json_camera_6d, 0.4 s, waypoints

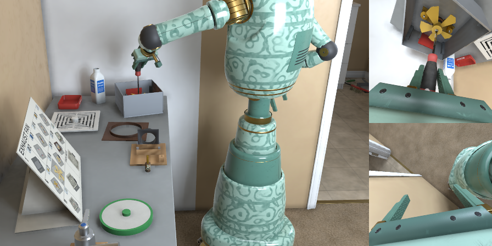R 490 -101 2138, 34 86 38, -57 51 -64, 110. L -222 -273 1996, -42 44 80, -81 23 -55, 32. Base. Camera 1579, 2 -91 -41
{"right": {"position": [0.490, -0.101, 2.138], "rotation": [0.746, 0.004, -0.665, -0.575, 0.508, -0.642], "gripper": 0.110}, "left": {"position": [-0.222, -0.273, 1.996], "rotation": [0.423, 0.869, -0.258, -0.805, 0.229, -0.547], "gripper": 0.032}, "base": [0.000, 0.000, 0.000]}

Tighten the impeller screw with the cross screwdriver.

{"right": {"position": [0.489, -0.101, 2.138], "rotation": [0.746, 0.003, -0.666, -0.574, 0.508, -0.642], "gripper": 0.110}, "left": {"position": [-0.225, -0.268, 1.997], "rotation": [0.267, 0.899, -0.348, -0.926, 0.139, -0.352], "gripper": 0.015}, "base": [0.000, 0.000, 0.000]}
